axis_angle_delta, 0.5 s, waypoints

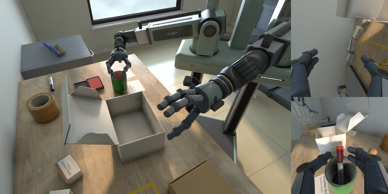R 318 -542 124, 91 33 -26, 34 -94 0, 40, tips 0 -29 146, 12 28 147, -12 28 147. L 691 -212 283, 75 -61 -25, -22 13 -97, 109, tips 0 64 146, 12 -62 147, -12 -62 147. Camera 977 -175 619, -71 -24 -67, -32 95 -1

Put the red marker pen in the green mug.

right position: -4.4 -1.6 5.8; gripper: 4.0; thumb: 0.0 0.0 0.0; index: 0.0 0.0 0.0; middle: 0.0 0.0 0.0
left position: 0.0 0.0 0.0; gripper: 10.9; thumb: 0.0 0.0 0.0; index: 0.0 0.0 0.0; middle: 0.0 0.0 0.0
